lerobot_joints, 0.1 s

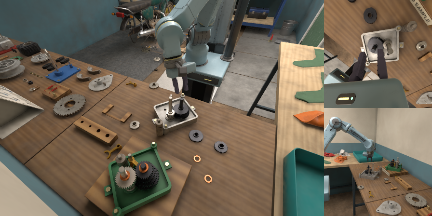R joints -35 33 -44 102 39 62 72, 595 104 174, 22 32 -92, 82 -57 0, 28. Torso joints 523. Base. Camera 1006 273 538, -60 -35 -72, -48 88 -3
{"j1.pos": -35.3, "j2.pos": 33.0, "j3.pos": -43.6, "j4.pos": 102.1, "j5.pos": 38.8, "j6.pos": 62.0, "j7.pos": 72.3, "grip.pos": 38, "t1.pos": 523.0, "forward.pos": 0.0, "left.pos": 0.0, "turn_left.pos": 0.0}

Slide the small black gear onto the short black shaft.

{"j1.pos": -40.3, "j2.pos": 39.8, "j3.pos": -45.9, "j4.pos": 96.2, "j5.pos": 37.3, "j6.pos": 62.1, "j7.pos": 84.4, "grip.pos": 38, "t1.pos": 523.0, "forward.pos": -0.2, "left.pos": 0.0, "turn_left.pos": 0.0}
